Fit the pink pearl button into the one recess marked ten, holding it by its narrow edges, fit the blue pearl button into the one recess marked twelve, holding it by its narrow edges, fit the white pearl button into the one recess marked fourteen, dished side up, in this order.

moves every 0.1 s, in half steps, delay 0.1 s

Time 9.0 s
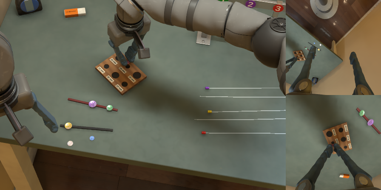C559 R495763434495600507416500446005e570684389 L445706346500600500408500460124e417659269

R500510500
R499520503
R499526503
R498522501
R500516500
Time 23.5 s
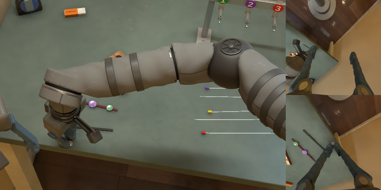C559 R460767375492600505447500415009e547686378 L437706335500600500408500460124e413659257

R500500500500500500511
hold
hold
R500500500500500500493
hold
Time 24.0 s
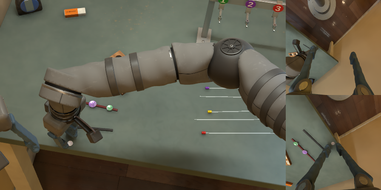C559 R460767375492600505447500415020e547686378 L437706335500600500408500460124e413659257

hold
hold
hold
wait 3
R500512500500498500500
R500524500500496500500
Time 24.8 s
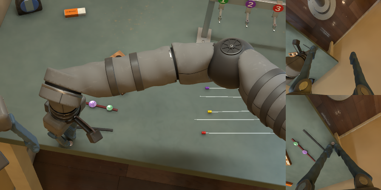C559 R460767375492600505447500415007e547687378 L437706335500600500408500460124e413659257

R501536502
R503538501
R503526501
hold
hold
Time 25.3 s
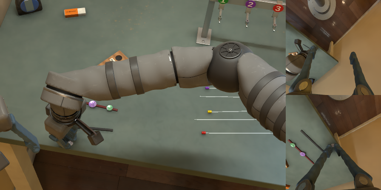C559 R460770375492600505448500415008e547688377 L438706335500600500408500460124e413659257

R500506500
R500488500
R500478500
R499472498
R499480498
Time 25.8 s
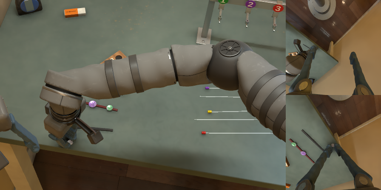C559 R460768375492600505448500415009e547687378 L438706335500600500408500460124e413659257

hold
hold
hold
hold
R513484518500504500500
R528470539500510500500
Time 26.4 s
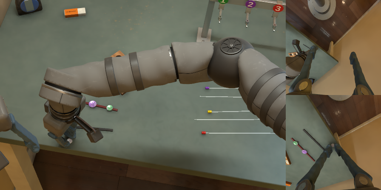C559 R460766375492600505448500415009e547686378 L437706335500600500408500460124e413659257

R551466569500518500500
R568476590500522500500e569490540
R578488602500524500500
R582496609500526500500
R582500609500526500500
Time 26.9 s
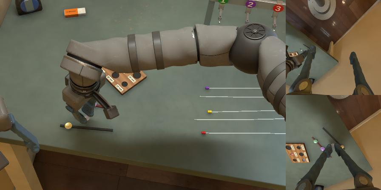C559 R473761393492600506436500424009e561683386 L437706335500600500408500460124e413659257

R582500609499526498500
R579502604499524498500
R574504595500522500500
R562508579500520500500
R548512560502516499500
